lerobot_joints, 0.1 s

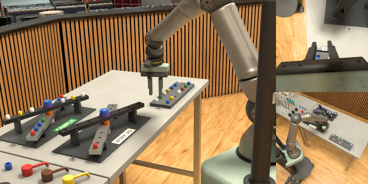R joints -20 22 -16 103 7 56 53, 529 61 902, 0 0 -100, 79 62 0, 30. Torso joints 408. Base. Camera -646 965 1422, 78 -54 -33, -58 -81 -4
{"j1.pos": -20.3, "j2.pos": 22.4, "j3.pos": -16.4, "j4.pos": 102.8, "j5.pos": 7.4, "j6.pos": 56.0, "j7.pos": 52.7, "grip.pos": 27, "t1.pos": 408.4, "forward.pos": 0.0, "left.pos": 0.0, "turn_left.pos": 0.0}

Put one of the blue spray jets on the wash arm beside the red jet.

{"j1.pos": -15.5, "j2.pos": 24.7, "j3.pos": -17.8, "j4.pos": 99.4, "j5.pos": 8.6, "j6.pos": 57.3, "j7.pos": 46.6, "grip.pos": 27, "t1.pos": 408.7, "forward.pos": 0.1, "left.pos": 0.0, "turn_left.pos": 0.0}
